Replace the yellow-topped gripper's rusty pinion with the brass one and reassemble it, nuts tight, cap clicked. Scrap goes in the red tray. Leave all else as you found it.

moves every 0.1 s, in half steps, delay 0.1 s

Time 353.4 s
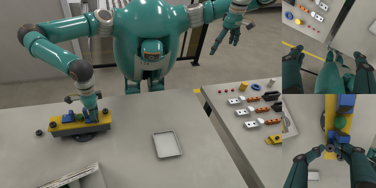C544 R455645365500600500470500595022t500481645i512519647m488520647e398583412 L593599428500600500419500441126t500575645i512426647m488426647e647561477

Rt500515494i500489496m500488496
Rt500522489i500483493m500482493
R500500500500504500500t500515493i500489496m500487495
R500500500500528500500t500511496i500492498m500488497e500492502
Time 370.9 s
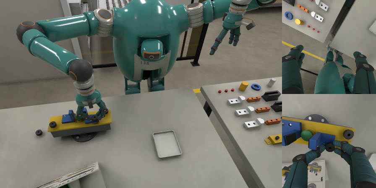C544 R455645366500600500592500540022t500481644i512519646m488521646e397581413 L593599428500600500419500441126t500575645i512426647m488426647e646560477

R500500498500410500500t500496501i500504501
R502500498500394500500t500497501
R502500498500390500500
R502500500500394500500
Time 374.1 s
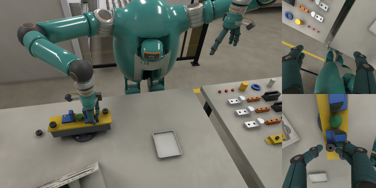C544 R455645365500600500483500599031t500476645i512524647m488523646e398582412 L593599428500600500419500441126t500575645i512426647m488426647e646560477

Rt500502500i500498500m500499500
R500500500500514500500t500506498i500495498m500495499
R498500500500542500500t500515493i500488495m500488495
R498500500500562500500t500524488i500481492m500480492
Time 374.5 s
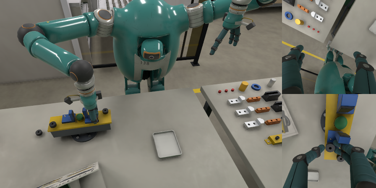C544 R455645365500600500474500596021t500481645i512518647m488520647e398582412 L593599428500600500419500441126t500575645i512426647m488426647e647560477

R498498500500574500500t500520490i500484494m500482493
R500498500500580500500t500518492i500487495m500483494
R500498500500580500500t500516494i500488496m500485495e502490500
R500498500500578500500t500518492i500486495m500482494
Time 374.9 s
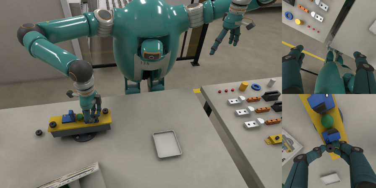C544 R455646366500600500525500597015t500485643i512515645m488518646e397582413 L593599428500600500419500441126t500575645i512426647m488426647e646560477

R500498500500578500500t500521489i500484493m500480492
R502498500500566500500t500524487i500482492m500477491
R502498500500546500500
R502498500498528500500i500482492m500476490
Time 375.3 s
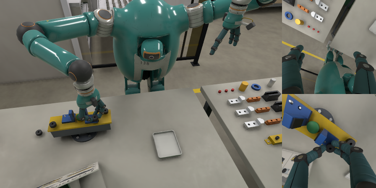C544 R454646366500600500571500570014t500485644i512514645m488519646e397581413 L593599428500600500419500441126t500575645i512426647m488426647e647560477

R502498498t500524487
R502498498500504500500
hold
hold
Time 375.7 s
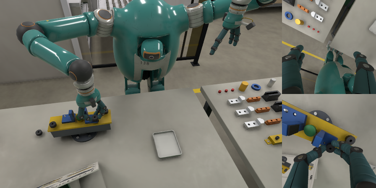C544 R454646366500600500579500561014t500485644i512514645m488519646e397581413 L593599428500600500419500441126t500575645i512426647m488426647e647560477

R502498498500496500500t500513495i500491497m500488496
R502498498498494500500t500499500i500499500m500499500
R502498498498496500500t500499500i500501500m500501500
R502496498t500498500i500503500m500503500
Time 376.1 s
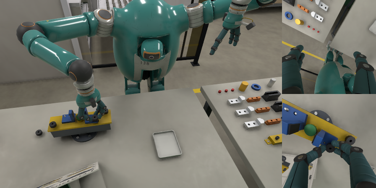C544 R455645366500600500578500563016t500484644i512514646m488519646e397581413 L593599428500600500419500441126t500575645i512426647m488426647e647560477

R500478498t500498500i500504500m500503500
R496454500500498500500t500495500i500508500m500505500
R480432499502494500500t500494500i500507500m500503500
R460424499502488500500t500495501m500501500
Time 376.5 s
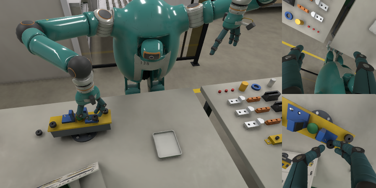C544 R454640366500600499577500564024t500480645i512519646m488523646e397579414 L593599428500600500419500441126t500575645i512426647m488426647e647560477

R430438497500478500500i500503501
R403460495500468500500t500498501
R387486494500464500500
R381504495500462500500
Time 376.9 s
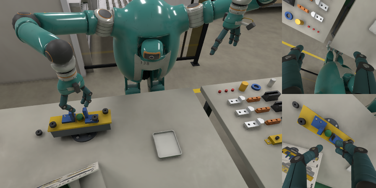C544 R440627365500600500566500575032t500475645i512524646m488524646e392574422 L593599428500600500419500441126t500575645i512426647m488426647e647560477

R381518495500462500500
R385528492500462500500
R389542492500464500500
R395556494498466500500
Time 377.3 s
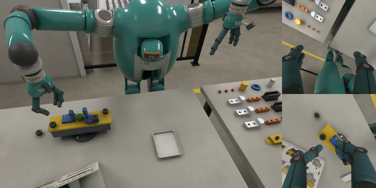C544 R415631364501600500543500590033t500475646i512525647m488524646e386573432 L593599428500600500419500441126t500575645i512426647m488426647e647560477

R409574495498470502500
R425586495498476502500
R450590496500484500500
R470584498500490500500e501516488
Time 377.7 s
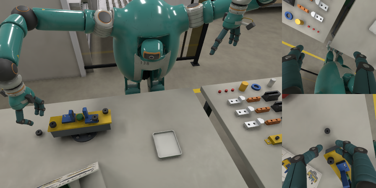C544 R395646363500600500522500598033t500475646i512525647m488524646e384575435 L593599428500600500419500441126t500575645i512426647m488426647e647560477

R486568499
R496546498498498502500
R498526500
hold
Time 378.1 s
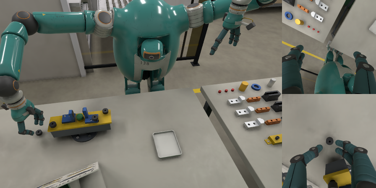C544 R390660362500600500517500599033t500475646i512525647m488524646e384579433 L593599428500600500419500441126t500575645i512426647m488426647e647560477

R500500500
hold
R500502500
R500516502
R500532502
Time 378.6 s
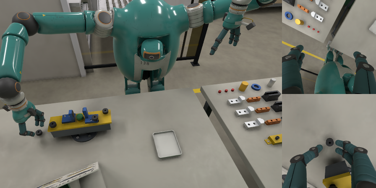C544 R390662362500600500517500599033t500475646i512525647m488524646e384579432 L593599428500600500419500441126t500575645i512426647m488426647e647560477

R500536500
R500530500t500505500i500496500m500496500
R500518500i500489500m500490500
Rt500505500i500495500m500495500
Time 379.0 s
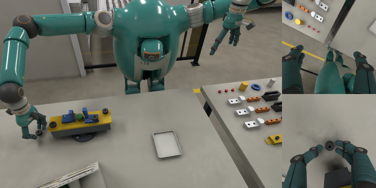C544 R390668362500600500517500599031t500476646i512524647m488523646e384582431 L593599428500600500419500441126t500575645i512426647m488426647e647560477

Rt500505500i500495500m500495500
Rt500505500i500496500m500496500
Rt500504498i500496499m500497499
Rt500512495i500490496m500491497
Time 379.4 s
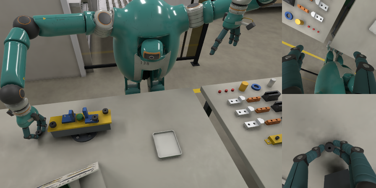C544 R390669362500600500517500599019t500481646i512518647m488517647e385582431 L593599428500600500419500441126t500575645i512426647m488426647e647560477

Rt500519491i500484493m500486494
Rt500520491i500484493m500485494
R500492500t500520490i500483493m500485493
R500482500t500521490i500482493m500484493
